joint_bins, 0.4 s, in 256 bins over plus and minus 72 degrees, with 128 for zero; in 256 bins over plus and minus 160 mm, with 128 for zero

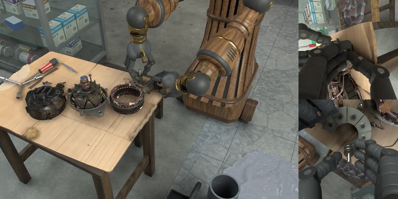R joints 8 -6 92 -6 -100 41, 492 -196 543, 0 0 -100, 75 -66 0, 22, tips 0 -21 145, 23 19 146, 0 19 147, -23 19 147. L joints 36 -14 26 45 -81 -117, 513 -111 526, -30 -79 -54, 20 50 -84, 0, tips 0 7 144, 23 -4 146, 0 -7 147, -23 -8 148. Torso joints 582. Camera 1271 288 1242, -64 -37 -68, -48 88 -2

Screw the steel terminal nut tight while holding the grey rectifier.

128 128 128 129 128 50 45 128 128 128 128 128 128 128 128 128 128 128 128 128 128 128 128 128 128 0 128 128 128 128 128 128 128 128 128 128 128 128 128
